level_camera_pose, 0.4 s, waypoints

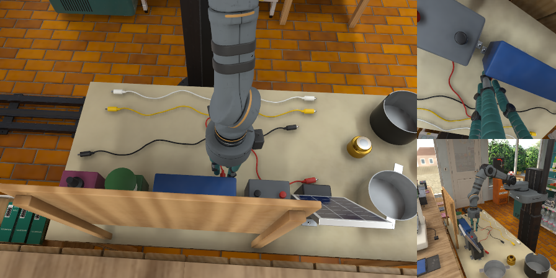R 44 715 256, 0 100 -4, -43 -4 -90, 27. Base. Camera 776, 0 90 44, 100 0 0
R511679314500600496457496410027 B500500500

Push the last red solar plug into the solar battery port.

R520671315500600495477495403027
